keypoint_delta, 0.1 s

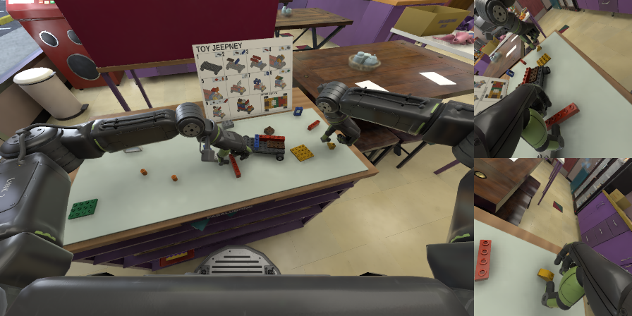R 369 440 417, 0 100 -1, 100 0 0, 21, tips 17 22 106, 17 72 108, 6 44 74, -10 40 66, -21 39 60. L -9 440 325, 0 100 0, -95 0 -31, 22, tips 16 -21 107, 17 -73 107, 6 -44 74, -10 -40 66, -22 -39 60. Base. Head 0 52. Camera 476, 0 79 61, 100 0 0

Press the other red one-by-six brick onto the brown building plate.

R500500500504500500495500500t500500500i500500500m500500500r500500500l500499499 L500500500496500499505500502t501501500i500500500m500500500r500500500l500500500
